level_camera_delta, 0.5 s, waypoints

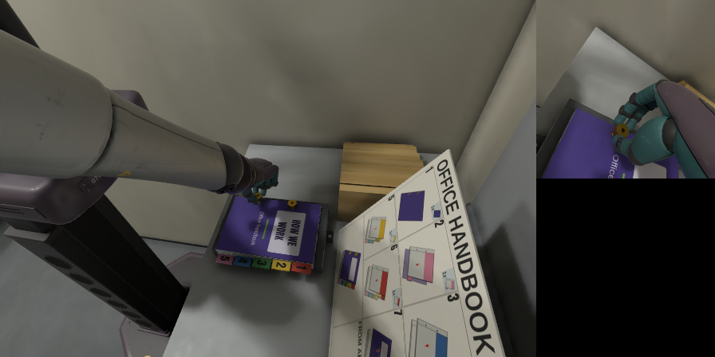R -94 509 431, 0 100 0, 34 0 94, 12, tips 15 34 124, 24 60 125, 6 61 125, -10 43 56, -22 41 51. Base. Camera 586, -10 72 68, 99 13 0

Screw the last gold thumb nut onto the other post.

R499512500500500500488t501513496i499495498m500494497r500500500l500500500 B500500500
